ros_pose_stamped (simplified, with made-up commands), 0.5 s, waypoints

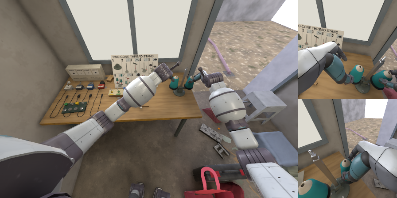R 864 -203 159, 34 52 -78, 84 -55 0, 29, tips 22 24 153, 22 90 155, 9 56 79. L 793 -12 215, 37 -48 -80, -79 -62 1, 43, tips 21 -14 154, 22 -102 155, 8 -54 93. Base. Camera 115 15 753, 61 13 -78, 20 -98 0
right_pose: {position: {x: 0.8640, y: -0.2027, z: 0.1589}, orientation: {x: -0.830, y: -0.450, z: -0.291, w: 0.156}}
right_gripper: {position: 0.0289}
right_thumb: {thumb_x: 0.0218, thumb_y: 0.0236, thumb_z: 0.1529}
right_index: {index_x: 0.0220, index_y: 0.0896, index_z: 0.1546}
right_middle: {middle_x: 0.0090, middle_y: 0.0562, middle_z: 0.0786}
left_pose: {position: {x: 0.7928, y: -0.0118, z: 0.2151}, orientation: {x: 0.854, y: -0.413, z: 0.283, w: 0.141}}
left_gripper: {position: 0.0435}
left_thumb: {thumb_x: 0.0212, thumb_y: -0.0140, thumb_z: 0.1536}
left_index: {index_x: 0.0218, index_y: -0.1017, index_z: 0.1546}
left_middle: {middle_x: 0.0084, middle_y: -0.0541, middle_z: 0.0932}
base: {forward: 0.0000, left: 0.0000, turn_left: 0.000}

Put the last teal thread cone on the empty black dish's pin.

right_pose: {position: {x: 0.8646, y: -0.2025, z: 0.1613}, orientation: {x: -0.830, y: -0.450, z: -0.289, w: 0.156}}
right_gripper: {position: 0.0141}
right_thumb: {thumb_x: 0.0227, thumb_y: 0.0383, thumb_z: 0.1503}
right_index: {index_x: 0.0240, index_y: 0.0744, index_z: 0.1517}
right_middle: {middle_x: 0.0090, middle_y: 0.0557, middle_z: 0.0790}
left_pose: {position: {x: 0.7932, y: -0.0119, z: 0.2147}, orientation: {x: 0.854, y: -0.413, z: 0.283, w: 0.142}}
left_gripper: {position: 0.0438}
left_thumb: {thumb_x: 0.0211, thumb_y: -0.0142, thumb_z: 0.1536}
left_index: {index_x: 0.0218, index_y: -0.1020, index_z: 0.1546}
left_middle: {middle_x: 0.0084, middle_y: -0.0541, middle_z: 0.0934}
base: {forward: 0.0000, left: 0.0001, turn_left: 0.000}
